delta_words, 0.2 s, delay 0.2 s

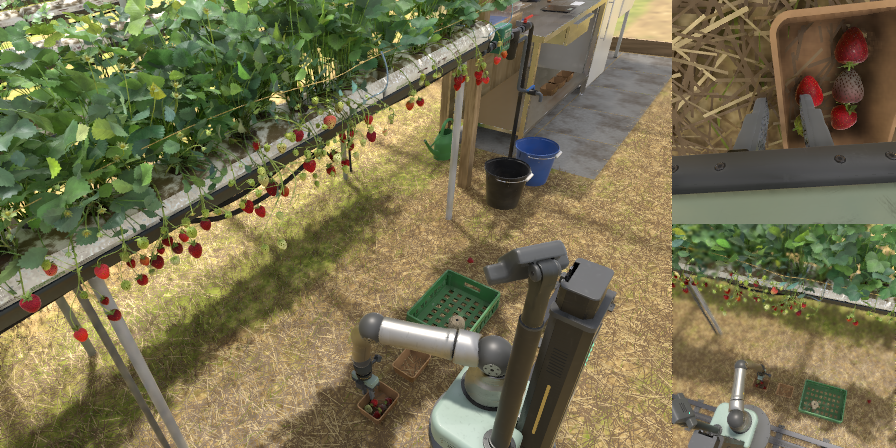R 2 1731 1121, 9 99 -8, 75 -12 -65, 30. Camera 1781, -5 59 80, 100 8 0

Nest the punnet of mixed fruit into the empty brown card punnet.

R right 0 close 8
